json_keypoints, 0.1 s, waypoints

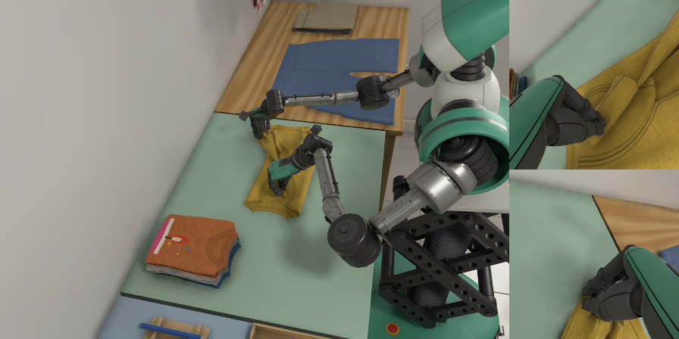R 624 -203 17, 0 0 -100, 65 -76 0, 0, tips 15 36 126, 22 50 126, 4 52 126, -13 48 122, -27 53 109. L 487 48 33, 0 -1 -100, -100 0 0, 0, tips 13 -43 125, 21 -49 125, 3 -51 127, -13 -47 122, -28 -49 109. Base. Camera 267 1043 1067, 21 -70 -68, -97 -24 -6
{"right": {"points": [623.2, -203.2, 136.9, 617.2, -195.5, 16.9, 630.3, -210.8, 16.9], "thumb": [14.6, 36.2, 125.9], "index": [22.0, 50.3, 125.7], "middle": [3.7, 52.5, 126.3], "ring": [-12.6, 48.3, 121.8], "little": [-27.5, 52.9, 109.3]}, "left": {"points": [486.7, 49.1, 152.5, 476.6, 48.0, 32.5, 496.6, 47.9, 32.5], "thumb": [13.4, -43.4, 125.3], "index": [21.2, -49.3, 125.3], "middle": [2.9, -51.2, 126.8], "ring": [-12.6, -46.9, 121.8], "little": [-27.9, -49.2, 109.0]}, "base": [0.0, 0.0, 0.000]}

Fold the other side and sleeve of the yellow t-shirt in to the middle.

{"right": {"points": [622.3, -202.1, 133.1, 615.6, -194.7, 13.1, 628.7, -209.8, 13.1], "thumb": [15.4, 38.9, 124.4], "index": [21.4, 47.4, 124.7], "middle": [3.8, 46.9, 125.9], "ring": [-12.3, 46.8, 121.7], "little": [-27.9, 49.5, 109.2]}, "left": {"points": [486.6, 48.9, 152.7, 476.1, 47.8, 32.7, 496.8, 47.7, 32.7], "thumb": [16.6, -63.8, 117.9], "index": [19.7, -41.7, 122.0], "middle": [4.1, -44.1, 123.3], "ring": [-12.6, -47.2, 121.7]}, "base": [-0.6, 0.5, -0.001]}
